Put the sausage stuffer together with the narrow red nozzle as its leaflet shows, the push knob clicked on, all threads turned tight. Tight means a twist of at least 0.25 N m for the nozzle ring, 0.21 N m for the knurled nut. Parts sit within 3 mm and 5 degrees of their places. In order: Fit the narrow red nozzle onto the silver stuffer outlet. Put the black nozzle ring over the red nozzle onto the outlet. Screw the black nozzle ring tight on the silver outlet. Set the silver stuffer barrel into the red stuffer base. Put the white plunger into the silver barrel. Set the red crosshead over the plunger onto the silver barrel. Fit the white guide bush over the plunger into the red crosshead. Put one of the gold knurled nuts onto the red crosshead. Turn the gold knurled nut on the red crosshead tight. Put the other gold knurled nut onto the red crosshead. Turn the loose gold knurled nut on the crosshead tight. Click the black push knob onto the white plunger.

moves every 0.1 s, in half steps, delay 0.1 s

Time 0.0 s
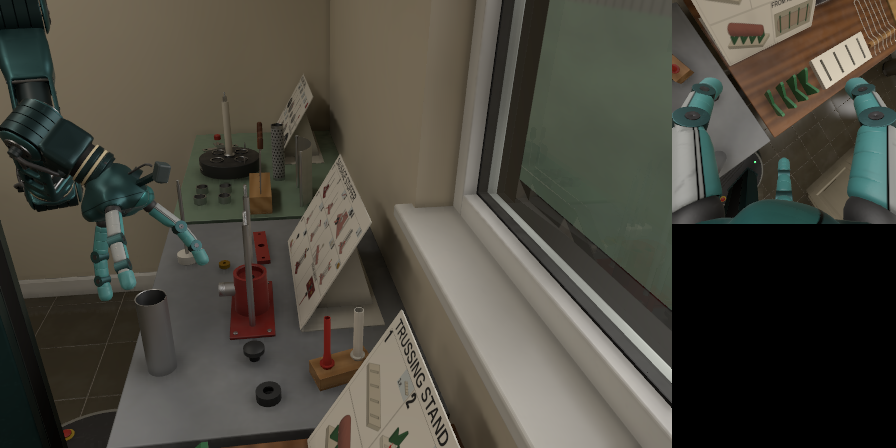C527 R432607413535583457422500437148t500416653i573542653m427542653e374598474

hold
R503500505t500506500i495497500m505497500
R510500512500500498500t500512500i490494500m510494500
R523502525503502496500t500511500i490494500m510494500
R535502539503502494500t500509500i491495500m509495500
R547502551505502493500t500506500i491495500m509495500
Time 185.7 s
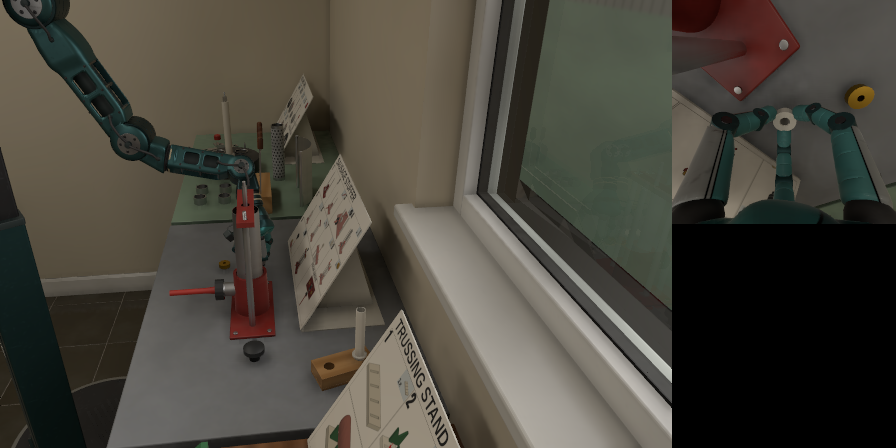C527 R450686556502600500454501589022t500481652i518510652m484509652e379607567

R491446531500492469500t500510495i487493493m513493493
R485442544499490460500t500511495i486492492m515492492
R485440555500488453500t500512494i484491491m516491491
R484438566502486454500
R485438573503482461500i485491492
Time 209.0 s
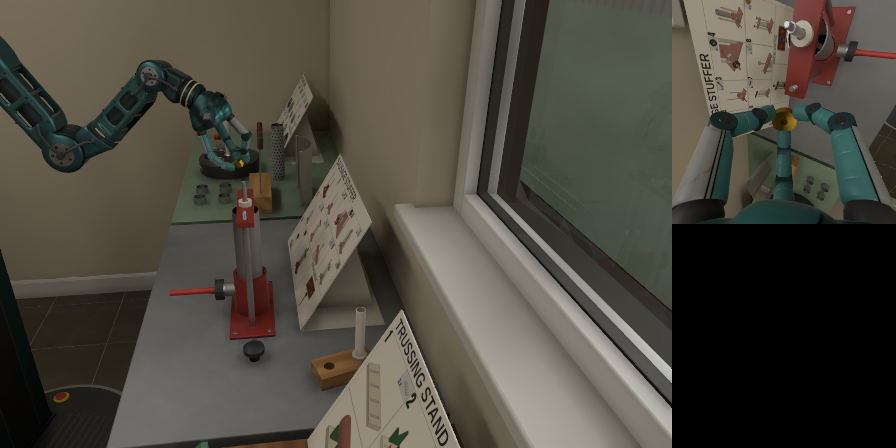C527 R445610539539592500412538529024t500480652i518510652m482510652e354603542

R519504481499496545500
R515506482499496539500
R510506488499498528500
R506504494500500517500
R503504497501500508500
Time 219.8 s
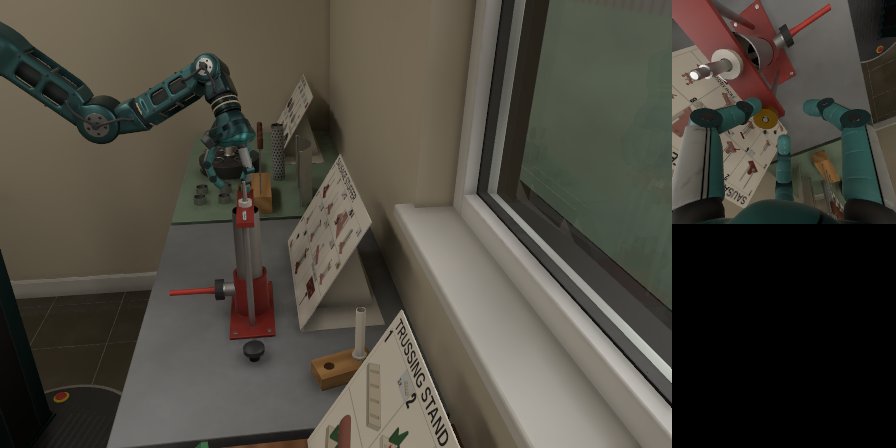C527 R444622536501600500439501579055t500461654i530517653m471517653e371590545

R484502563t500508498
R518500563t500507498
R563500545t500505499
R569502503t500499501
R544500463t500497501
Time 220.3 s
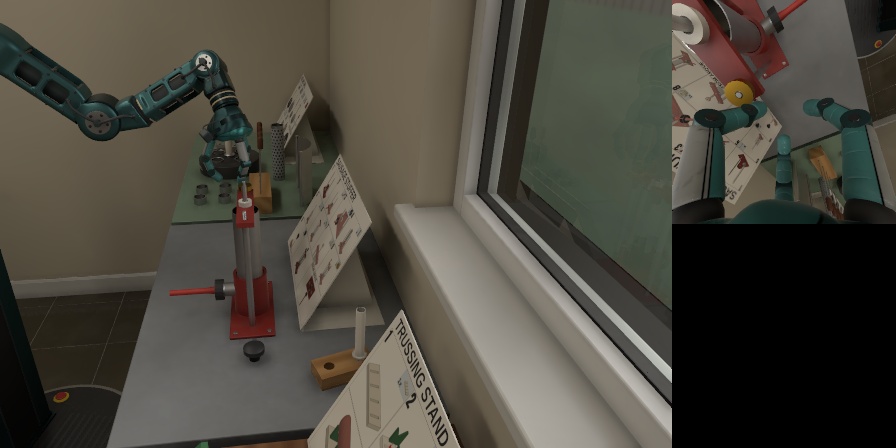C527 R443622547501600500439501579049t500469651i530517653m471517653e372588550

R508498444
R482498449
R468498469
R460500482
R458502502
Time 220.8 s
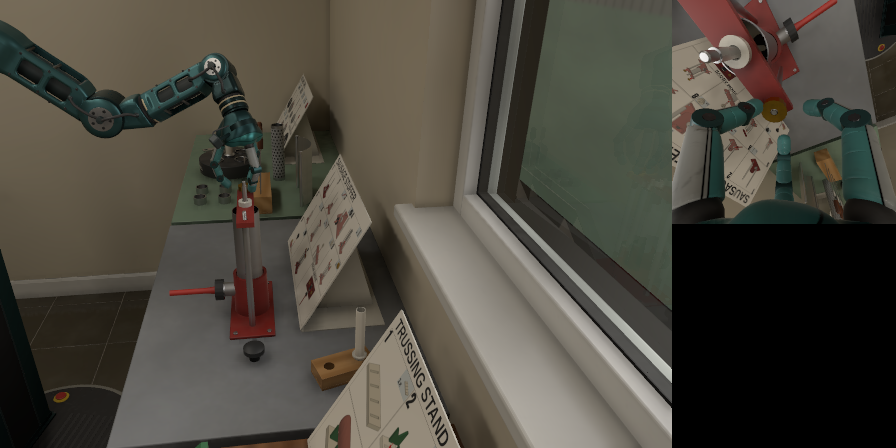C527 R447622537501600500439500579054t500463653i530517653m471517653e374587545

R459502517t500505499
R469502539t500507499
R484502563t500508498
R517500566t500509498
R562500548t500506499
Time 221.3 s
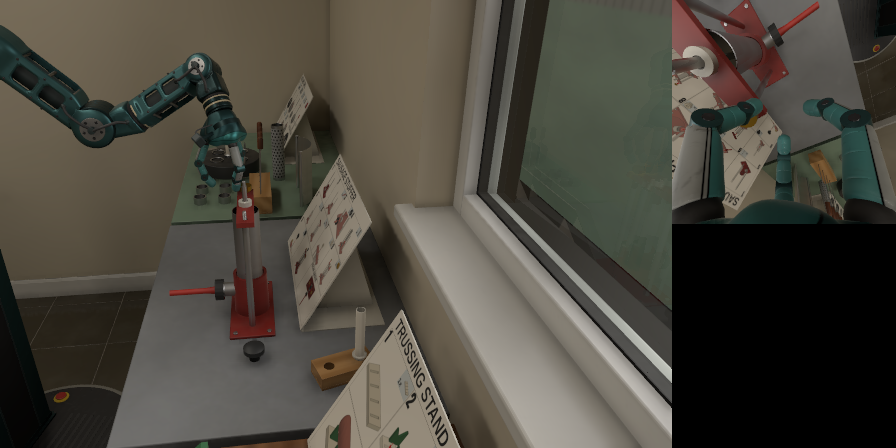C527 R438622540500600499440501580053t500463653i530517653m471517653e368592548

R571502502t500499501
R546502462t500497501
R508500444
R482496449
R477496470t500499500
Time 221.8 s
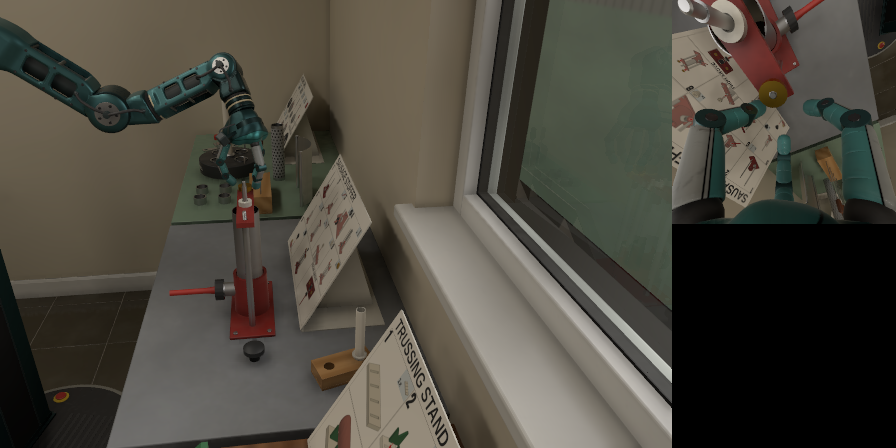C527 R449623541500600500439500579051t500467653i530517653m471517653e375584547

R483500489
hold
Rt500503499
Rt500505499
hold
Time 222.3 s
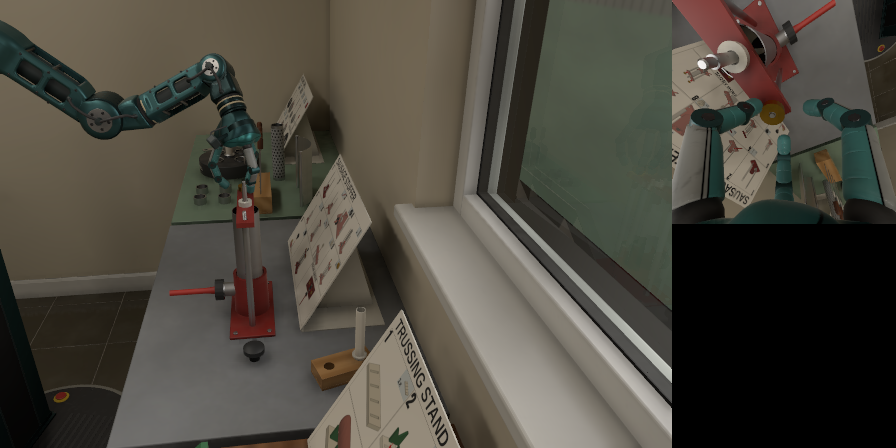C527 R447622537501600500439501579054t500463653i530517653m471517653e373587545

Rt500505499
Rt500505499
hold
R490500501t500506499
R474500499t500506498
